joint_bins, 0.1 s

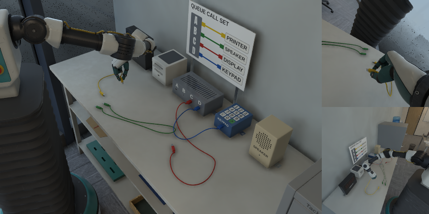R joints -20 71 64 -70 92 43, 214 -502 102, -4 4 -100, -23 97 5, 0, tips 16 37 124, 16 56 126, 7 45 63, -11 43 56, -22 42 51. Torso joints 407. Base. Camera -1204 -381 1119, 74 -17 -65, -23 -97 0

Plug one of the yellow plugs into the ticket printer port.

128 128 128 128 128 128 0 128 128 128 128 128 128 128 128 128 128 128 128 128 128 128 128 123 130 119
